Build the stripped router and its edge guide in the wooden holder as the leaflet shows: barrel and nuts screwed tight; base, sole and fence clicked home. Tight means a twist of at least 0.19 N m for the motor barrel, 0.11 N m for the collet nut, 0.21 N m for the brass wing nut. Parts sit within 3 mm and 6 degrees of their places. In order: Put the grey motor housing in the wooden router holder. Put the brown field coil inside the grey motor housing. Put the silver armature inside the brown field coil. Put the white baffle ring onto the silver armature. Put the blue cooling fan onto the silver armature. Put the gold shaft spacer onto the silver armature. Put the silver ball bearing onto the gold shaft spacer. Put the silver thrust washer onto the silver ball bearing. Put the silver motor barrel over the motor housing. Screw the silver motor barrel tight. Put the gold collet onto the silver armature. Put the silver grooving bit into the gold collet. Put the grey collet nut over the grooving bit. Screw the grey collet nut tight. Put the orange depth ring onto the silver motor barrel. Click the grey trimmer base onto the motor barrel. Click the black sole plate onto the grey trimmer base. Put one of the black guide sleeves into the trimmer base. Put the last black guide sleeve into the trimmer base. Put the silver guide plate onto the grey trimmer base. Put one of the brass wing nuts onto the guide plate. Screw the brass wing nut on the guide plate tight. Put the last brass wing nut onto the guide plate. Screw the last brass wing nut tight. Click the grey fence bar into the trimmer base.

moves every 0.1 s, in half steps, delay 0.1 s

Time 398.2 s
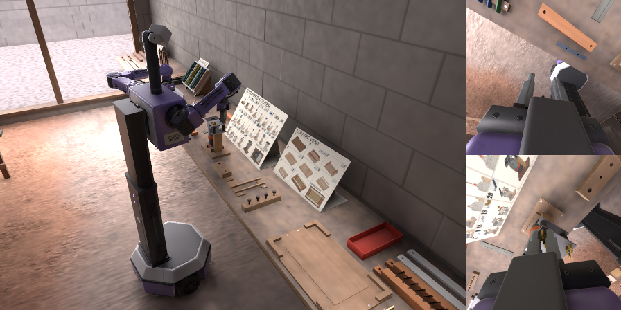C532 R482728710499600500461500408014e495640634 L385726787500600500572500430034e313672744

R500504502498646498500
R500504502498648498500
R500504502498650498500e483484508
R502504502500650500500
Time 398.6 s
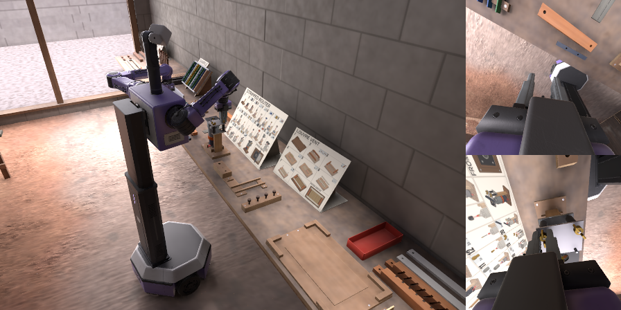C532 R482728710500600500407500462014e493638635 L385726787500600500572500430034e313672744

R502504502500650500500
R502504502500650500500e481482507
R502504500500650498500
R502504500500650498500
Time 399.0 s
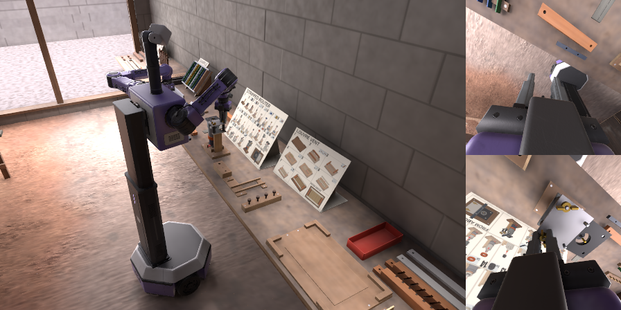C532 R482728710499600500409499541014e491636635 L385726787500600500572500430034e313671744

R502504500500650498500
R502504500500650500500e471480510
R502504500498650500500
R502504500498650500500
